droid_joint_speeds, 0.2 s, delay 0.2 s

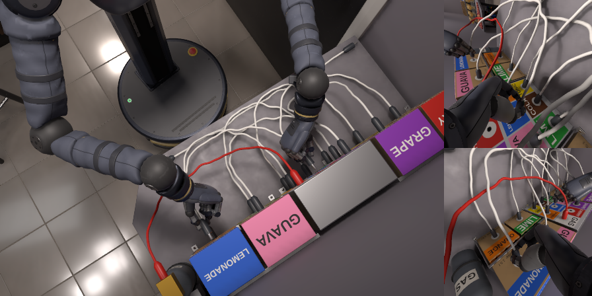R joints 30 34 -26 103 35 -77 -77, 609 -261 189, 66 -44 -61, 12 86 -50, 4, tips 15 33 124, 16 59 126, 7 45 63, -10 43 56, -22 41 51. L joints 38 17 -41 82 44 -57 -83, 650 58 127, 72 9 -69, 13 96 25, 5, tips 16 -34 124, 16 -61 125, 7 -46 62, -10 -43 55, -22 -42 51. Torso joints 841. Camera 637 -229 1117, -15 13 -98, 64 76 0

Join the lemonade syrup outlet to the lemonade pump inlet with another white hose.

[0.00, 0.00, 0.00, 0.00, 0.00, 0.00, 0.00, 1.00, -0.007, 0.000, 0.000, 0.000, 0.000, 0.000, 0.000, 0.000, 0.000, 0.000, 0.000, 0.000, 0.000, 0.000, 0.000, 0.01, -0.01, 0.00, -0.03, 0.01, 0.01, -0.01, 1.00, -0.006, -0.002, 0.001, 0.005, 0.003, -0.002, 0.000, 0.000, 0.000, 0.000, 0.000, 0.000, 0.000, 0.000, 0.000, 0.000]
